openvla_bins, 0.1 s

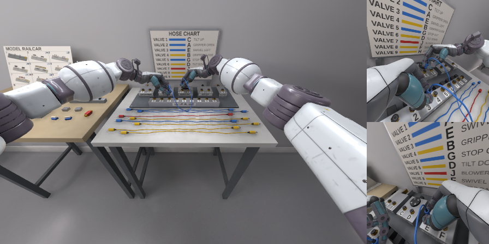R -3 -251 820, -69 66 29, -27 -60 75, 0, tips 22 46 152, 24 73 154, 9 56 78. L -92 -182 730, 68 70 22, -37 59 -72, 0, tips 21 -43 152, 24 -70 154, 9 -56 78. Base. Head 0 40. Camera 1272, 0 -77 -64

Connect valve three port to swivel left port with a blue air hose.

129 129 129 128 128 128 0 128 128 128 128 128 128 128 128 128 127 129 129 128 128 128 0 128 128 128 128 128 128 128 128 128 128 128 128 128 128
